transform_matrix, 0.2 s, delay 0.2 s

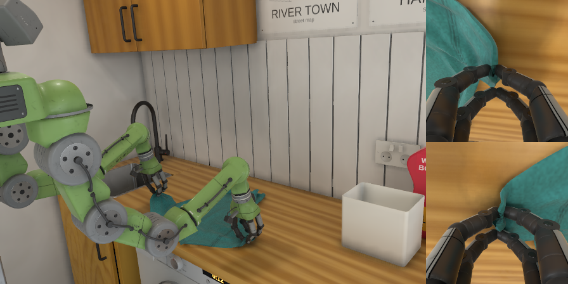R 609 -252 928, 21 1 -98, -5 100 0, 0, tips 19 -1 147, 18 15 146, -18 5 148, -18 -5 148. L 601 205 983, 21 -5 -98, 1 100 -5, 1, tips 18 2 147, 18 -15 147, -18 -6 148, -18 5 147. Base. Camera -259 -978 1567, 68 68 -27, 69 -72 -8
right matrix: -0.977 -0.049 0.209 0.609 -0.048 0.999 0.008 -0.252 -0.209 -0.002 -0.978 0.928; gripper: 0.000; thumb: 0.019 -0.001 0.147; index: 0.018 0.015 0.146; middle: -0.018 0.005 0.148; ring: -0.018 -0.005 0.148
left matrix: -0.978 0.005 0.207 0.601 -0.006 0.999 -0.054 0.205 -0.207 -0.054 -0.977 0.983; gripper: 0.001; thumb: 0.018 0.002 0.147; index: 0.018 -0.015 0.147; middle: -0.018 -0.006 0.148; ring: -0.018 0.005 0.147
base: 0.000 0.000 0.000

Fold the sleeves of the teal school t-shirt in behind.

right matrix: -0.977 -0.057 0.205 0.609 -0.053 0.998 0.025 -0.252 -0.206 0.014 -0.979 0.928; thumb: 0.019 0.012 0.140; index: 0.018 -0.004 0.139; middle: -0.018 -0.015 0.137; ring: -0.018 0.015 0.137
left matrix: -0.978 -0.004 0.209 0.604 -0.018 0.998 -0.067 0.183 -0.208 -0.069 -0.976 1.008; gripper: 0.000; thumb: 0.018 -0.012 0.140; index: 0.018 0.004 0.139; middle: -0.018 0.014 0.138; ring: -0.018 -0.015 0.137
